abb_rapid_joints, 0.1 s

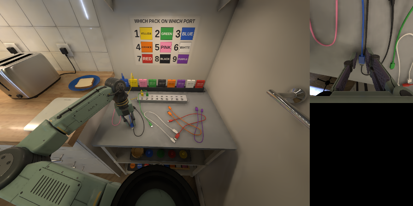R joints -83 90 83 118 -103 -97 121, 591 148 21, -10 -13 -99, 40 -91 8, 23. Torso joints 598. Base. Head 1 45. Camera 237 1 531, 71 1 -70, 1 -100 0
MoveAbsJ [-83.4,90.2,82.9,117.8,-103.0,-96.9,120.8], vmax, fine, tool0;
g_MoveTo 23.0;
Set_torso [598.1];
Set_base [0.0,0.0,0.0];
Set_head [0.6,44.5];

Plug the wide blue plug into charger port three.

MoveAbsJ [-83.4,90.1,83.1,117.8,-102.8,-96.8,120.8], vmax, fine, tool0;
g_MoveTo 0.0;
Set_base [0.0,0.1,0.0];
Set_head [0.5,44.5];
